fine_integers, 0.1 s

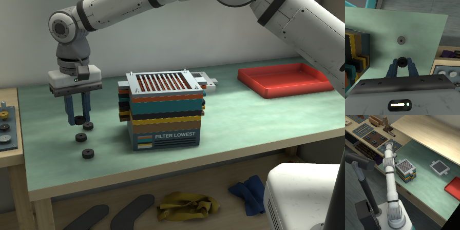R 268 650 884, 0 0 -100, -53 85 0, 26. Camera -539 426 1302, 90 0 -45, 1 -100 3
26807,64993,88414,8569,-30169,39,2615

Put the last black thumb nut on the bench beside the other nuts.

25374,67095,84960,7068,-30597,53,1629
